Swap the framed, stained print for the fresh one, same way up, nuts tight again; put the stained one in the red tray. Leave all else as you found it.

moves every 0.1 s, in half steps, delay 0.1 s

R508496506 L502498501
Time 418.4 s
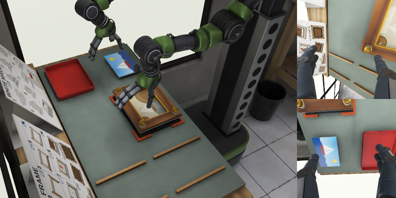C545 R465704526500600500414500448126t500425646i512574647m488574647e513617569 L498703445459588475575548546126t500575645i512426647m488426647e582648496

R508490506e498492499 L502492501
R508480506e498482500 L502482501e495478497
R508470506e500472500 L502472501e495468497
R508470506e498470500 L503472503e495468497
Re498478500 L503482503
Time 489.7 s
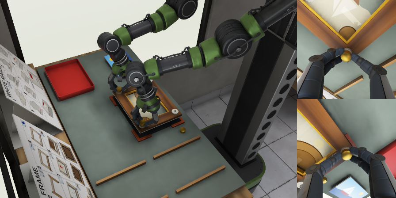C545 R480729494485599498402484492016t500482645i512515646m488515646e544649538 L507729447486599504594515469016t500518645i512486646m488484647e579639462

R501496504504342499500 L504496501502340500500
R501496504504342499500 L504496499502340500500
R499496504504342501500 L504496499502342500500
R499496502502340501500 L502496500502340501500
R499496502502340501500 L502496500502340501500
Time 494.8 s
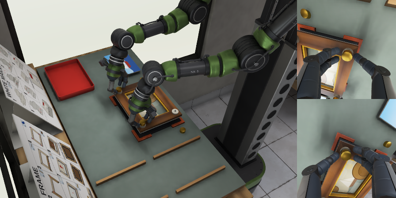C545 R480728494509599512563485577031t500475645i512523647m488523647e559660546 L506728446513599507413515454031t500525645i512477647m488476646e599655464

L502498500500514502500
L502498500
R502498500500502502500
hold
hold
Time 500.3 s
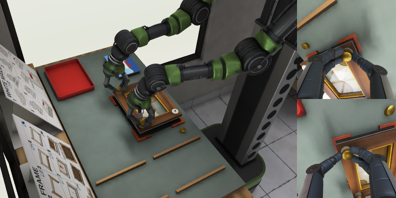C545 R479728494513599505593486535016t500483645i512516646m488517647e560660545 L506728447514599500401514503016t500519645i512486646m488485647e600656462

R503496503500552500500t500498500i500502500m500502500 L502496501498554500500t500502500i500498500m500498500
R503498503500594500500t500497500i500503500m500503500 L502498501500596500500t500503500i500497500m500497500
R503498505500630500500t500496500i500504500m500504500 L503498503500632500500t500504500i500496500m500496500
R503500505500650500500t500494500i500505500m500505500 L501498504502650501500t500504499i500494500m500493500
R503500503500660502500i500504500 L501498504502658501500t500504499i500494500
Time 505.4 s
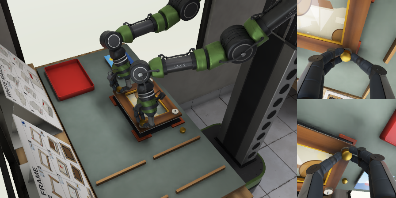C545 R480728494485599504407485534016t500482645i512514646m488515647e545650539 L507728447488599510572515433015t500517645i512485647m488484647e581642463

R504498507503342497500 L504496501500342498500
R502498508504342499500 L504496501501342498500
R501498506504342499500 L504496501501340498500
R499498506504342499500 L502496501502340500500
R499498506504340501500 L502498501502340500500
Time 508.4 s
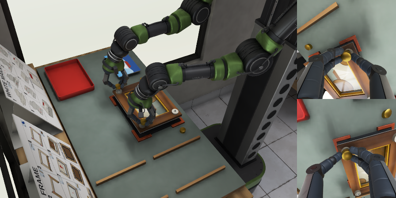C545 R478725497512599504593487534016t500482645i512515647m488516647e561660547 L507725444513599500401513504016t500518645i512485647m488484647e602657462

R468566572498512509500 L541566432500498510500
R480592544 L527592458
R491596523t500509497i500494497m500491496 L515596478
R496576509t500510497i500493497m500490496 L506576492t500491497i500506498
R501550504t500511496i500492497 L504550499t500490496i500507497m500509496
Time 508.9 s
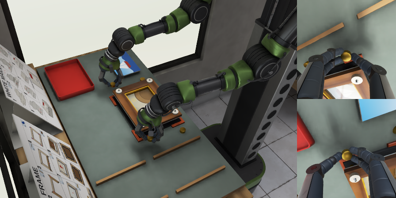C545 R472737509508600502596492527016t500482645i512515647m488516647e560661551 L514737432507600500400507503016t500518645i512485647m488484647e607659458

R502524501 Lt500489495m500510496
Lt500493497i500505498m500507497
L504500501
hold
hold
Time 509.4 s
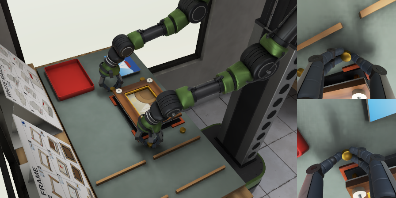C545 R471743509507600502596493527016t500483645i512514646m488516647e558660550 L514743432507600500400507503016t500517645i512485647m488484647e606658457

hold
hold
Rt500508497i500494498m500492497 Lt500495499i500504499m500506499
Rt500502499i500498499m500497499 Lt500498500i500501500m500502500
R502496500t500499500i500501500m500501500 Lt500501500i500499500m500499500
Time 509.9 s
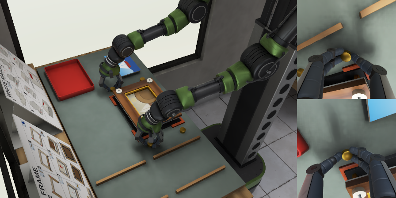C545 R471743509507600502596493527016t500483645i512515646m488516647e558660550 L514743432507600500400507503016t500517645i512485647m488484647e606658457

R502492500t500498500i500502500m500502500 Lt500502500i500498500m500498500
R502476500t500497500i500503500m500503500 Lt500504499i500497499m500497499
R502456501t500496500i500504500m500504500 Lt500505500i500496499m500496499
R504426501500508502500t500487500i500513500m500513499 Lt500515500i500485499m500487499
R506406501499518502500t500480500i500520500m500519499 L502496501t500526501i500479500m500481500
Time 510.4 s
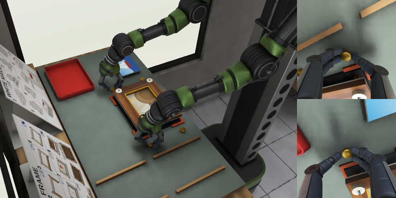C545 R471741509507600502596493527022t500479645i512518647m488520647e559661551 L514744431507600500400507503022t500520644i512482646m488480647e606658457

R512410499498546507500t500480500i500522500m500521499 L502494501t500532499i500478500m500479500
R518428498498578509500i500516500m500515500 L502492501t500529498
R526456498496606515500 L502488500t500520498i500492500
R528474495493624520500 L500480500t500498501m500497500
R530488495488634528500 L502472500t500489502
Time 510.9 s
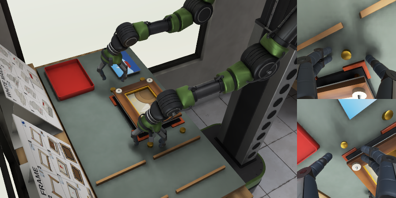C545 R474726509503600499600497492067t500457645i512541647m488542647e565663551 L514742432507600500400507503081t500556643i512458646m488458647e606658457

R528492495485636530500 L502460501t500487502
R528494495479638532500 L502450501
R528494497473636531500 L502442501
R528494497464634529500 L502438501500502502500
R528494497457632525500 L503438505499506502500
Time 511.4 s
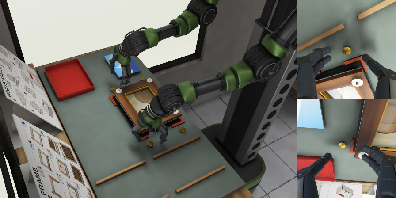C545 R480724507478597493545504411069t500457645i512543647m488543647e568663548 L514734432507600500400507503070t500545646i512457646m488457647e609660458

R529490499448630517500 L507446513499516506500
R529486499443628510500 L512458522501526512500
R527482502437626497500 L518472531502536516500
R529484501435624485500 L519482535505544519500
R527486500432620473500 L520488538505550521500
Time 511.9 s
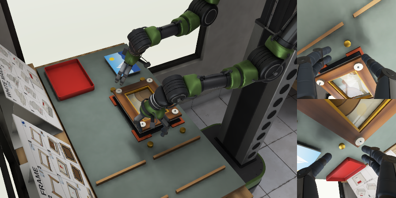C545 R484722506461591487469473409069t500457645i512543647m488543647e570664550 L515725434502600500401502514070t500544646i512457646m488457647e614662460

R527490500429616464500 L520492538507552521500
R524496498431612453500 L520492538509552520500
R526502498434610442500 L520492540511552520500
R524502498442608430500 L518490541513552519500
R524500498454606421500 L520490538513552519500
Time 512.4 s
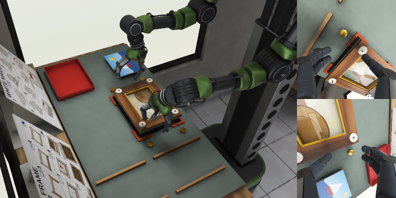C545 R490722506470591472407465486069t500457645i512543647m488543647e568664557 L519723443488599507415485550070t500544646i512457646m488457647e622665461

R520496497470604413500 L520490538515552519500
R517492496486600407500 L518490539517552519500
R517492496498600408500 L517490537518550516500
R517492496506598414500 L517490535518548514500
R517492496508586430500 L515492529515542511500
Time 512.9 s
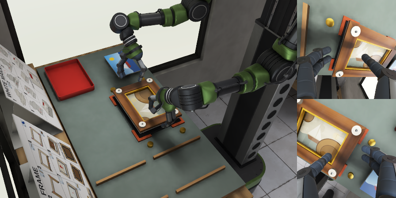C545 R493721505500595467415517550069t500457645i512543647m488543647e561662558 L522722450481596521437471572070t500544646i512457646m488457647e622665460

R516492498507568451500 L514492523512532507500
R514496499503544470500 L510494514507520504500
hold
L503498503502504501500
hold
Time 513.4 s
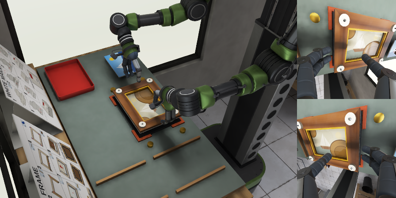C545 R496721505518593467455538581069t500457645i512543647m488543647e561663559 L524720455482593533455463581070t500544646i512457646m488457647e620664459

hold
hold
R502516500 L502518501
R504536499502500501500 L502538501
R503560497 L501560504500500498500
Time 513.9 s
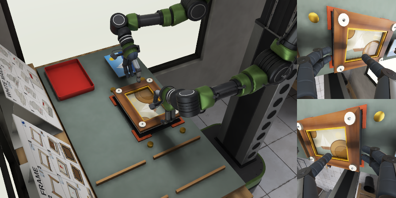C545 R496721504518592467456538581069t500457645i512543647m488543647e561663559 L524721455481593533456462581070t500544646i512457646m488457647e620664459

R505572495 L498572507
R506566490 L497566511
R509552487 L493552514
R513530485 L494530518
R514514482 L493514520
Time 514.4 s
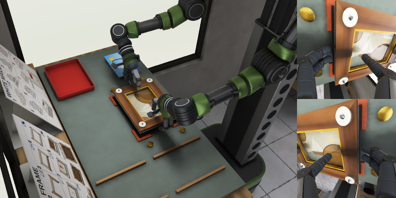C545 R497733503518593468455537581069t500457645i512543647m488543647e558661558 L523733456483593533455463581070t500544646i512457646m488457647e616662457

R514502482 L493502520
R513496485 L494496518
R508490490 L497490511
R505486495 L498486507
R503478497 L501478504
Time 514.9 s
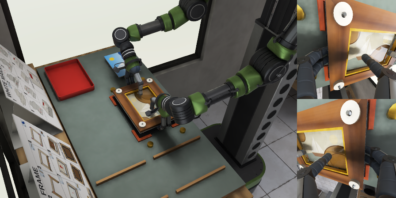C545 R499735500518593468455537582071t500457645i512544647m488544647e559662557 L521735460482593533455463581072t500544646i512456646m488456647e615662458

R504474499m500497500 L500474502i500502500
R504470499i500497500 L502470501i500503500m500503500
R504466499m500496500 L502468501i500504500m500504500
R504464499i500496500 L502464501
R504462499m500495500 L502462501i500505500m500505500
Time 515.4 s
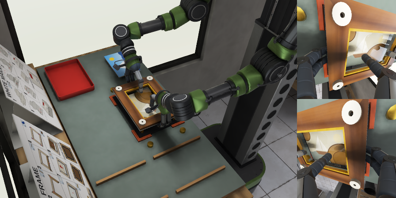C545 R499731500518593468455537581072t500457645i512545647m488545647e561662558 L521731460482593533455463581073t500544646i512455646m488455647e616663459

R502464500i500495500 L502464501
R502468500m500494500 L500466502i500505500m500506500
R504476499i500494499 L502476501i500506500
hold
Rm500494499 Lm500506500
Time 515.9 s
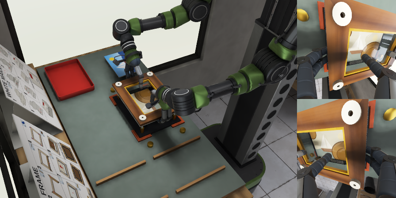C545 R499725500518593468455537582071t500457645i512544647m488545647e563663558 L521725460482593533455463581072t500544646i512455646m488455647e618663459

Ri500495500
Rm500494499 Li500506500
Rm500494500 Lm500506499
L501496504m500506499
hold
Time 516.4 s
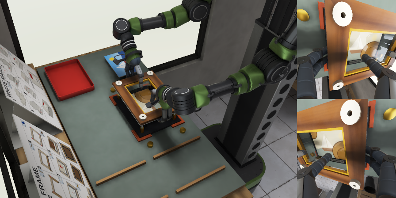C545 R499724500518593468456537582069t500457645i512543646m488543646e563663558 L521724460482593533455463581070t500544646i512457647m488457646e618663459

hold
Lm500505500
hold
R503496497i500496501m500495501 L502498500i500504500
R506496490 L506496492
R513496478 L512496483m500504501
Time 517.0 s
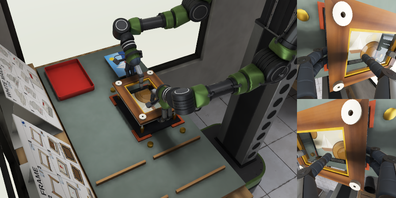C545 R499724500518593468456537582069t500457645i512543647m488543647e563663558 L521724460482593533455463581070t500544646i512458647m488458646e618663459

R524496461m500496500 L522494464
R535496442 L532496447
R547496423 L546496427i500503500
R556496408 L555498413
R564498398i500497499 L561500403
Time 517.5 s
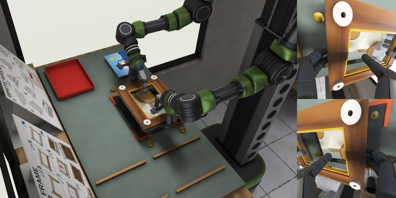C545 R504724490518593468455537582069t500457645i512543647m488543647e565664556 L526724450482593533455462581070t500544646i512458647m488457647e620664458

R565498396 L564500398
R567498393m500496499 L563500396
R567498393 L563500396
R567498395 L566500398i500503500m500504499
R565498396 L566500398
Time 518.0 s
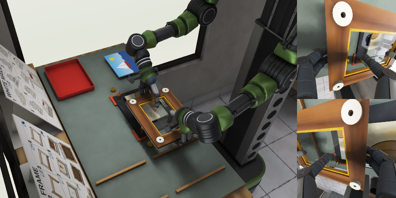C545 R518724468518593468455537582069t500457645i512543646m488543646e569664550 L540724428482593533455462581070t500544646i512457647m488457647e622663451

R565498396i500497500 L566498398
R565500396 L564500398
R563500396m500496500 L564500398
R562504400 L563504402i500502500
R558512410 L556512410
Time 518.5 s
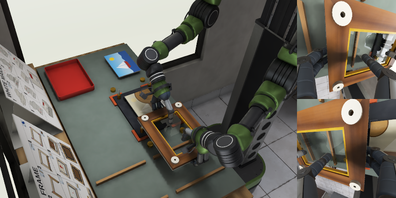C545 R529725449518593468455537582069t500457645i512543646m488543646e569662544 L551725409482593533455462581070t500544646i512457647m488457646e622661443

R550522420 L551522422
R542534434 L542532434
R532540447i500497501 L533542449
R522544464m500497501 L523546466m500504501
R514544480 L516546480i500503500
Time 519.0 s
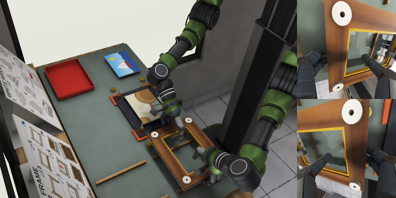C545 R538731434518593468455537582069t500457645i512543647m488543646e568659534 L559731394482592533455462581071t500544646i512457647m488457646e621656432

R506542492 L508542492
R502536501 L506534499m500504500
R499526506 L504524501
R498516509i500497499 L506516499
R497508511m500496499 L507508496
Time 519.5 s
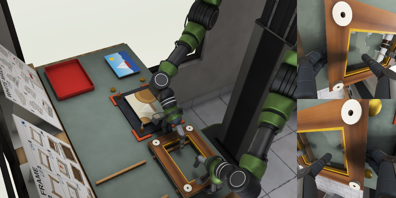C545 R539739432518593468455537581069t500457645i512542647m488542647e566656529 L561739392482593533455462581070t500544646i512457647m488458647e618650424

R495502512m500497499 L506502492
R494500516 L508498492
R492494518 L510492489
R493484520i500501500m500500499 L509482487m500501500
R493468520i500502500m500502500 L509468487i500500499m500500499
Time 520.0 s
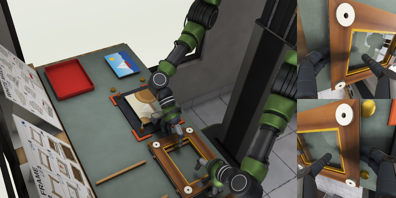C545 R537739434518593468455537581066t500457645i512540646m488540646e565656530 L562739390482593533455462581068t500544646i512459647m488459647e617649421

R494446518m500503500 L508444490
R495428514 L507426494i500499500m500499500
R498424511 L506424499i500498500m500498500
R499434506 L504434501
R501458504 L503456503i500499500
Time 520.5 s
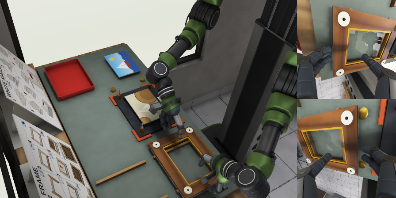C545 R536728437518593468455537581068t500457645i512542646m488542646e569659536 L563728388482593533455463581069t500544646i512458646m488458646e621653425

Lm500499500
hold
hold
R501496504
hold
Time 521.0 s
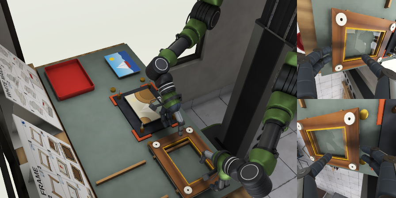C545 R536724436518593468455537582069t500457645i512542646m488542646e569660537 L563724388482593533455463581070t500544646i512457646m488457646e622654427

hold
hold
hold
R499500504 L499498502
hold
L499496504
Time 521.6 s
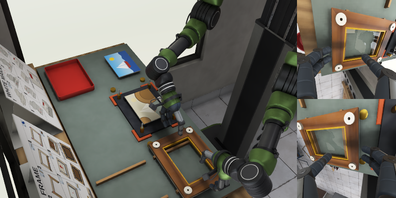C545 R536724437518593468455537582069t500457645i512542646m488542646e569660537 L563724388482593533455462581070t500544646i512457646m488457646e622654427

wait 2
L501498504
hold
Rt500499500i500502500m500501500
R498490507499486502500t500490500i500510500m500510500 L497494505
R495476512499468504500t500482500i500518500m500518500 L494488510500498500500
